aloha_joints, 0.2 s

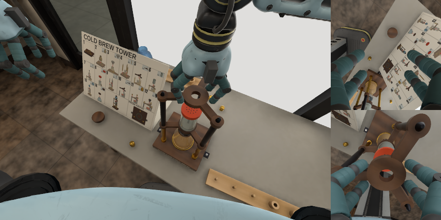R joints 115 28 -88 114 -64 94 -9, 345 -40 343, 0 -1 -100, 10 -100 1, 53, tips 19 -34 130, 19 35 131, -19 38 131, -19 -36 131. L joints 121 79 -94 112 -74 113 45, 382 362 363, -1 0 -100, 99 17 -1, 61, tips 18 39 131, 19 -39 131, -19 -39 131, -19 39 131. Torso joints 675. Base. Camera 121 9 620, 52 6 -85, 11 -99 0
[2.112, 1.387, -1.636, 1.952, -1.288, 1.964, 0.791, 0.55, 0.018, 0.039, 0.131, 0.019, -0.039, 0.131, -0.019, -0.039, 0.131, -0.019, 0.039, 0.131, 2.009, 0.493, -1.531, 1.987, -1.121, 1.640, -0.154, 0.47, 0.019, -0.034, 0.130, 0.019, 0.035, 0.131, -0.019, 0.038, 0.131, -0.019, -0.036, 0.131, 0.675, 0.000, 0.000, 0.000]

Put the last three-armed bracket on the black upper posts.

[2.111, 1.388, -1.637, 1.952, -1.288, 1.963, 0.791, 0.55, 0.018, 0.039, 0.130, 0.019, -0.039, 0.131, -0.019, -0.039, 0.131, -0.019, 0.039, 0.131, 2.044, 0.480, -1.493, 1.920, -1.075, 1.698, -0.182, 0.56, 0.018, -0.039, 0.131, 0.019, 0.040, 0.131, -0.019, 0.039, 0.131, -0.019, -0.040, 0.131, 0.675, 0.000, 0.000, 0.000]
